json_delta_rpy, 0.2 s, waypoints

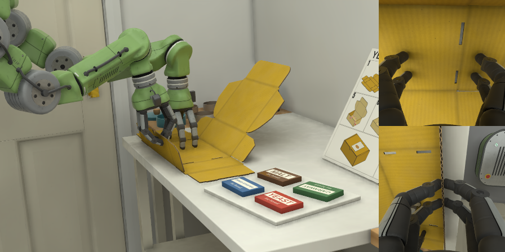R 439 -48 62, 20 0 -98, -98 -1 -20, 0, tips 18 -5 144, 18 8 145, -18 8 145, -18 -5 144. L 536 86 18, 0 2 -100, -1 100 2, 106, tips 18 61 147, 18 -61 147, -18 -61 146, -18 61 147. Base. Camera 11 -1593 467, 30 92 -23, 94 -33 -7

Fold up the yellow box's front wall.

{"right": {"position": {"x": 21.0, "y": 1.5, "z": 2.0}, "rotation": {"roll": -0.1, "pitch": 10.1, "yaw": -0.5}, "thumb": {"thumb_x": 0.0, "thumb_y": 17.3, "thumb_z": -10.2}, "index": {"index_x": 0.0, "index_y": -30.2, "index_z": -19.8}, "middle": {"middle_x": 0.0, "middle_y": -32.5, "middle_z": -21.1}, "ring": {"ring_x": 0.0, "ring_y": 25.7, "ring_z": -16.2}}, "left": {"position": {"x": -2.2, "y": 1.1, "z": -6.7}, "rotation": {"roll": 1.5, "pitch": 0.1, "yaw": -0.2}, "grip": 0.85, "thumb": {"thumb_x": 0.0, "thumb_y": -0.8, "thumb_z": 0.3}, "index": {"index_x": 0.0, "index_y": -0.9, "index_z": 0.8}, "middle": {"middle_x": 0.0, "middle_y": -0.5, "middle_z": 0.7}, "ring": {"ring_x": 0.0, "ring_y": 0.2, "ring_z": 0.2}}, "base": {"forward": 0.0, "left": 0.1, "turn_left": 0.0}}
